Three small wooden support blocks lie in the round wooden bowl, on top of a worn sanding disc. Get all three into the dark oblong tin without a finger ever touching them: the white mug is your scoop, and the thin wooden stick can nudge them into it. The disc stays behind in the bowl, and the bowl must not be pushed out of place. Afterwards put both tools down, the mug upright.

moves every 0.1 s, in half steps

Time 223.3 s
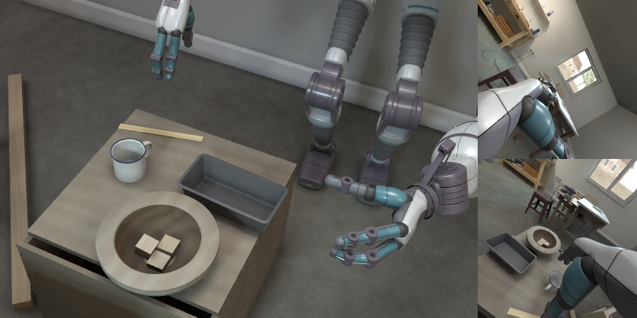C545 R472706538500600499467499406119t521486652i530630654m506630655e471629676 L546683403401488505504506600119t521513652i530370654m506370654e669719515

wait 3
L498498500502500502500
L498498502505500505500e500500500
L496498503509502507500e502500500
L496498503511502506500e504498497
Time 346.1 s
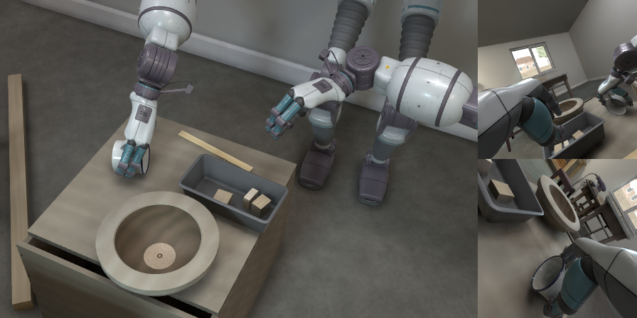C545 R442770517465594503490500401088t521504653i530612655m506612655e479683648 L534735509444579475555558560024t522464653i530420654m506420655e681695479

R508506499504500540500 L572460443e585440473
R508506499506500538500 L556470457e566452482
R506504499505500534500 L538480470e545466489
R504504499504500528500 L520490485
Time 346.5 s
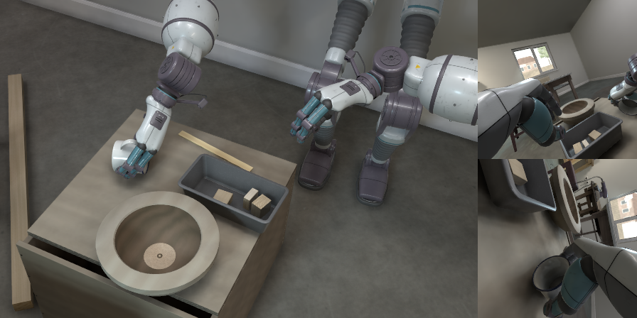C545 R442770517440580507489500401088t521504653i530612655m506612655e494695648 L548727498444579475554558560024t522464653i530420654m506420655e695685475

R504504499503500520500
hold
hold
hold
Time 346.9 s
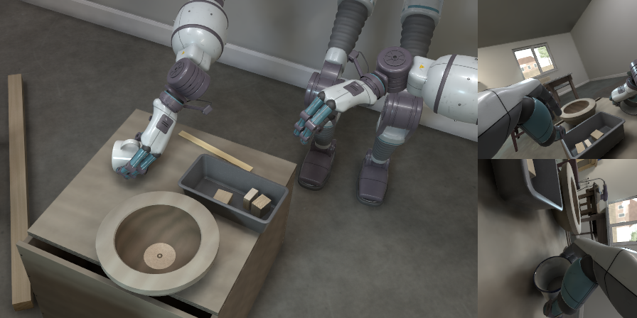C545 R443770516433574508489500401088t521504653i530612655m506612655e499698647 L549726497444579475554558560024t522464653i530420654m506420655e696684474

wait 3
R498500502
hold
R498500500
hold
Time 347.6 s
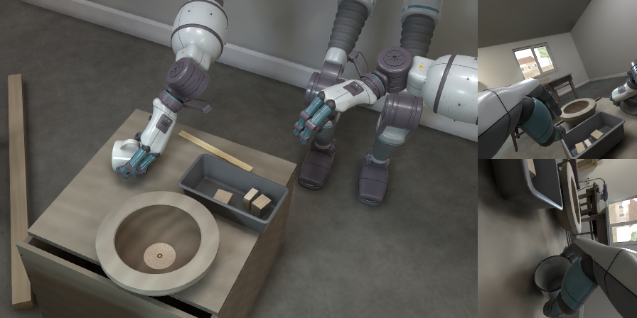C545 R442770517433574508489500401088t521504653i530612655m506612655e499698647 L549726497444579475554558560024t522464653i530420654m506420655e696684474

hold
Rt500501500i500499500m500499500
Rt500505500i500496500m500496500
Rt500506500i500495500m500495500
Rt500506500i500495500m500495500
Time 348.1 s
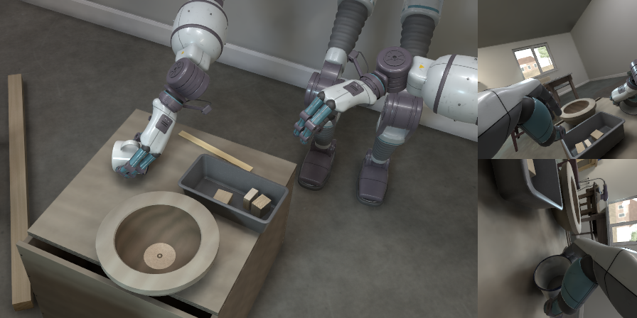C545 R442770517433574508489501401081t521507653i530608655m506609655e499698647 L549726497444579475554558560024t522464653i530420654m506420655e696684474

Rt500505500i500495500m500495500
Rt499500500i500495500m500500499
Rt500508500m500498499
Rt501519499i500490500m500495499
